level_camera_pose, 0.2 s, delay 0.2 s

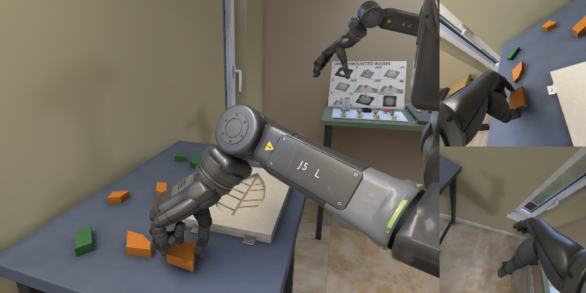R 400 132 1131, 0 100 0, -76 0 65, 96, tips 15 -12 123, 21 106 124, 4 106 125, -13 107 122, -28 104 102. L -74 314 409, -3 100 0, 100 3 -1, 26, tips 15 -17 124, 16 -72 125, 6 -44 71, -10 -40 63, -21 -39 57. Camera 1201, -1 33 94, 100 3 0
R600533533500600500424500565096t500500500i500500500m500500500r500500500l500500500 L481578352497600500600503499026t500500500i500500500m500500500r500500500l500500500

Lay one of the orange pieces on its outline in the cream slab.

R600533533500600500424499565096 L485569357498600500597502476011t501491499i501510498m500500495r500500495l500500497
